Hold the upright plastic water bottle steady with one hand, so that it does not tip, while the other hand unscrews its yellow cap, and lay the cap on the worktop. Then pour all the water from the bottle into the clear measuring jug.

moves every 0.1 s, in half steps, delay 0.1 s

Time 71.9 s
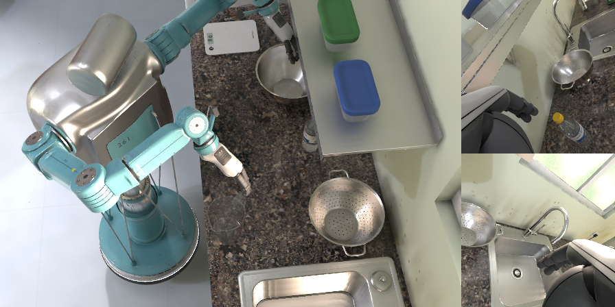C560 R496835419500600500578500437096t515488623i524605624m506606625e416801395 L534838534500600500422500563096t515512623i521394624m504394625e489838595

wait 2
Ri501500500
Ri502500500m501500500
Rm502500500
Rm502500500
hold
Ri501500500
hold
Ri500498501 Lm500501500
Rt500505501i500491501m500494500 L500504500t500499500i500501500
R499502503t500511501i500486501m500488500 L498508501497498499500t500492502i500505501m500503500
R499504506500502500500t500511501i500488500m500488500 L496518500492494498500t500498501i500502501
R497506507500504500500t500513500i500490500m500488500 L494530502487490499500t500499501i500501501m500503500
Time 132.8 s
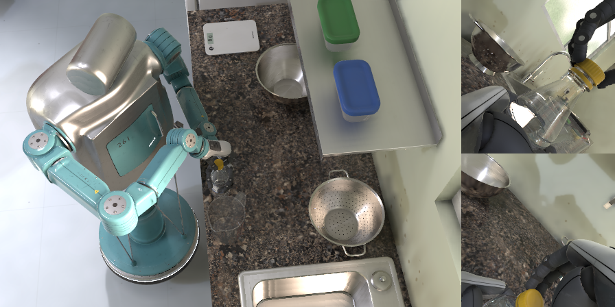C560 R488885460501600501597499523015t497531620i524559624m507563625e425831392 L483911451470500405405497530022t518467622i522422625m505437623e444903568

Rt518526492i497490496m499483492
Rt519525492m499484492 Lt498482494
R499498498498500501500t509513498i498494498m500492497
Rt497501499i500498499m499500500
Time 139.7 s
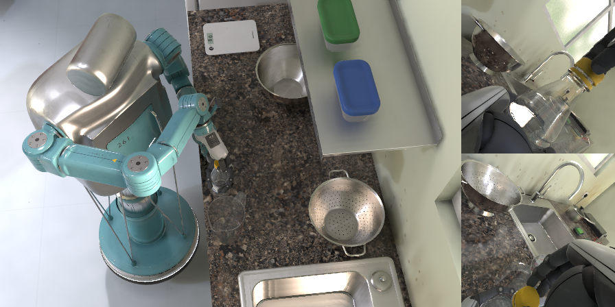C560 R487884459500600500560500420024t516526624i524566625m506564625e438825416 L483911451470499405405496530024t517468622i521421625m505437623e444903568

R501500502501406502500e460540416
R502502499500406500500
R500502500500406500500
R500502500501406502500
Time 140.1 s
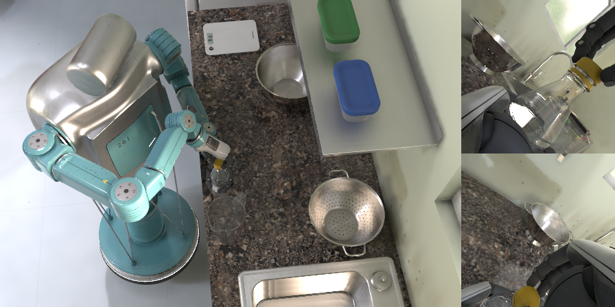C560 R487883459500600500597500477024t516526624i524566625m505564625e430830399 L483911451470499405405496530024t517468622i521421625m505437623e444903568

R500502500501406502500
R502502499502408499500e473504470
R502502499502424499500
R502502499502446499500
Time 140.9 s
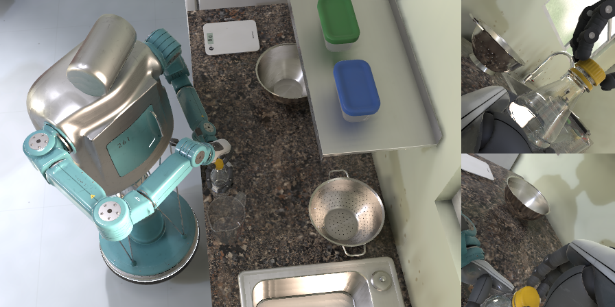C560 R487883459501600500577499564024t516526624i524565625m505564625e422832389 L483911451470499404405496530024t516468622i521421625m505437623e444904568

hold
Rt500507498i499496499m500496499
Rt500499500i500499500m500499500
Ri500501500m500501500
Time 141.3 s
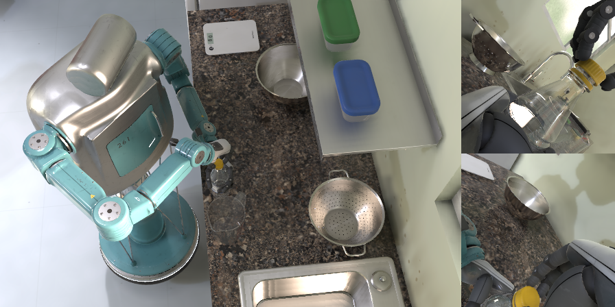C560 R487883459501600500577500564024t516526624i524566625m505564625e422832389 L483911451470499404405496530024t516468622i521421625m505437623e444904568

Rt500499500i500502500m500502500
Rt500499500i500503500m500502500
Rt500498500i500503500m500503500
Rt500492500i500508500m500511500
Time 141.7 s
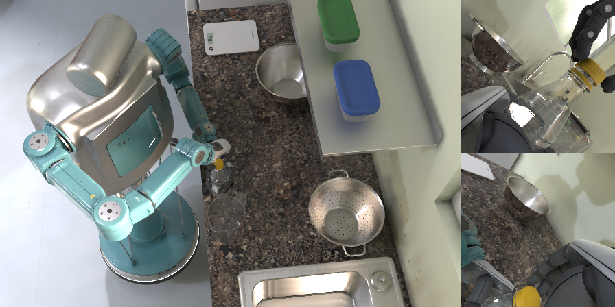C560 R487883459501600500577500564029t515524624i524568625m505567625e422832389 L483911451470499405405496530024t516468622i521421625m505437623e445904568

Rt500492500i500509500m501514499
Rm501510500
Rm501503500 Lt497486496
Rm500499500
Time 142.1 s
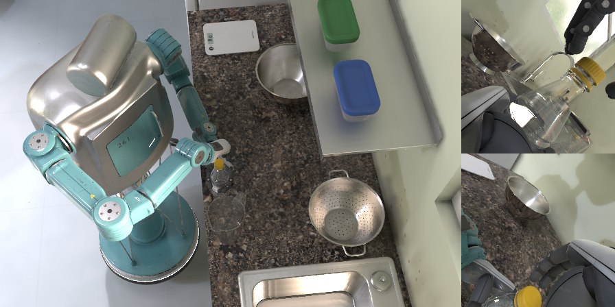C560 R487884459500600500577500564047t515516624i524577625m506580625e422832389 L483911451470499405405496530024t516468622i521421625m505437623e445903569

hold
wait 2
R502502499501518502500
R502502499501540502500
R500500500500566500500
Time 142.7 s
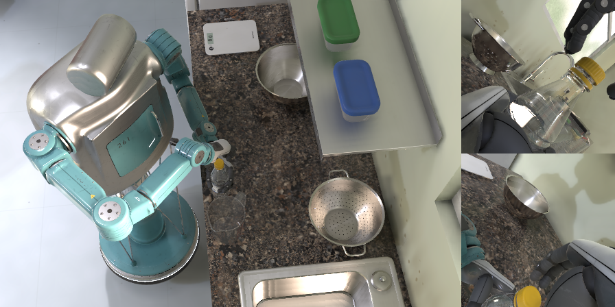C560 R487884459500600500580500561048t515515624i524578625m506579625e422832389 L483911451470499405405496530024t517468622i521421625m505437623e445903569

R501498502500584500500
R501500502500592500500
R503500501500594500500
R502500499500596500500e544498562
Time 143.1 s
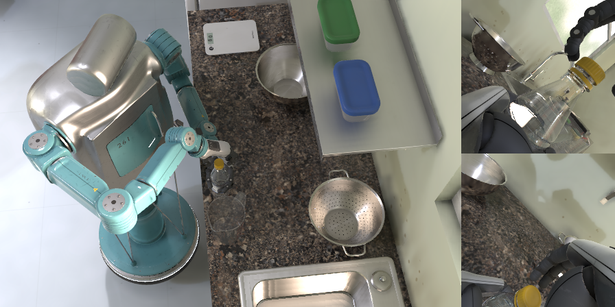C560 R487884459500600500600500510048t515515624i524578625m506579625e426828393 L483911451470499405405496530024t517468622i521421625m505437623e445903569

R502500499500596500500e546514568
R501502502498594501500
R500502500498594501500
R500500500498594501500
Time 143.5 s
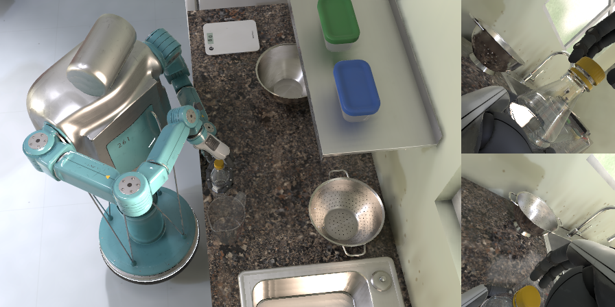C560 R487884459500600501583500444048t515515624i524578625m506579625e435829407 L483911451470499405405496530024t517468622i521421625m505437623e445904569

R498502501498592501500e527496575
R501502502498576501500e519484566
R503500501500554500500
R500500500500530500500
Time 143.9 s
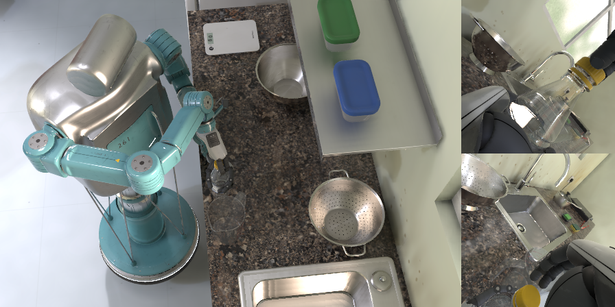C560 R487884459500600500534500406048t515515624i524578625m506579625e440829422 L483911451470499405405496530024t517468622i521421625m505437623e445903568

hold
hold
hold
Rt500505500i500495500m500495500
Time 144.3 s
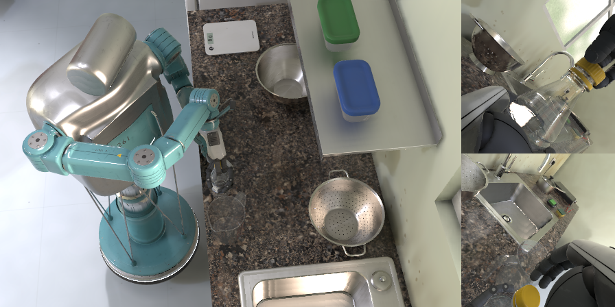C560 R487884459500600500521500402048t515515624i524578625m506579625e441829425 L483911451470499405405496530024t517468622i521421625m505437623e444903568

hold
Rt500505500i500495500m500495500
Rt500504500i500495500m500495500
Rt500504500i500495500m500495500
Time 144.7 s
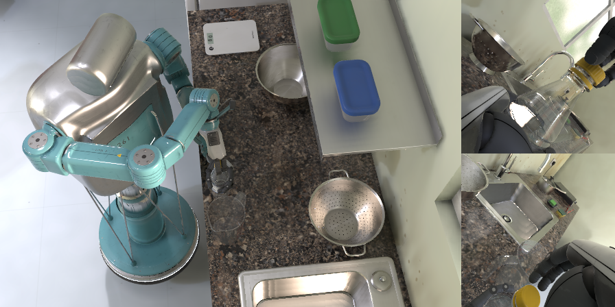C560 R487884459500600500521500402039t515519624i524573625m506574625e441829425 L483911451470499405405496530024t517468622i521421625m505437623e444903568

Ri500495500m500495500
Rt500504500i500495500m500495500
Rt500504500i500495500m500495500
Rt500504500i499500500m500495500
